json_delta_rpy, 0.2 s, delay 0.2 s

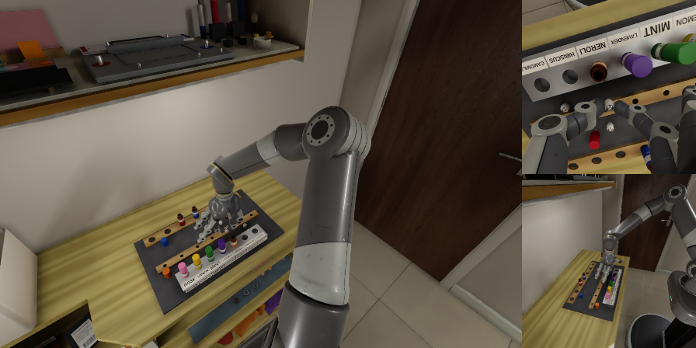R 560 -96 89, 2 6 -100, 25 97 6, 10, tips 0 -17 176, 30 107 171, 0 16 178, -30 111 168. Base. Camera 11 109 840, 64 -42 -65, -56 -83 0

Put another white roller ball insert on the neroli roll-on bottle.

{"arm": {"position": {"x": -13.4, "y": -1.0, "z": 9.4}, "rotation": {"roll": 0.0, "pitch": 0.1, "yaw": -18.8}, "grip": 0.00, "index": {"index_x": 0.0, "index_y": -2.0, "index_z": 1.0}, "ring": {"ring_x": 0.0, "ring_y": -5.5, "ring_z": 2.9}}}
